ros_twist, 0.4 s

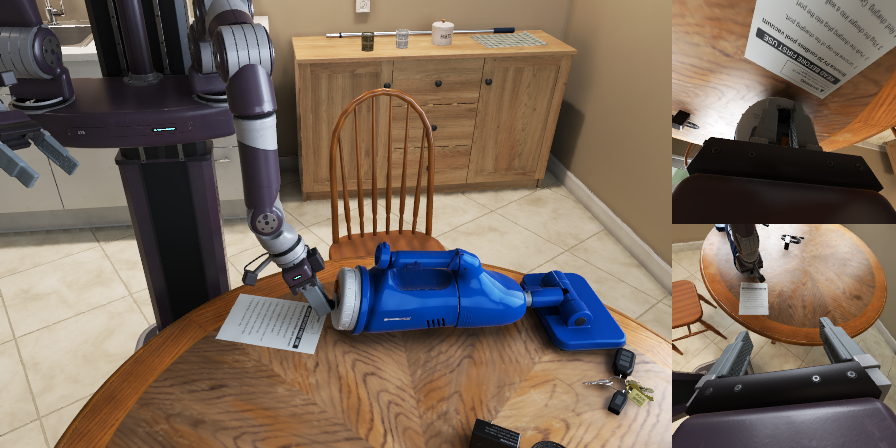R 367 -83 349, 39 70 -60, 92 -28 27, 94. L 431 368 62, 9 43 -90, -100 2 -9, 22. Camera 1233 298 769, -83 10 -54, 12 99 0

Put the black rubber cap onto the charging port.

right_twist: {linear: {x: 0.000, y: -0.001, z: 0.000}, angular: {x: 0.00, y: 0.00, z: 0.00}}
right_gripper: {position: 0.094}
left_twist: {linear: {x: 0.002, y: -0.005, z: 0.001}, angular: {x: -0.01, y: 0.18, z: -0.03}}
left_gripper: {position: 0.041}
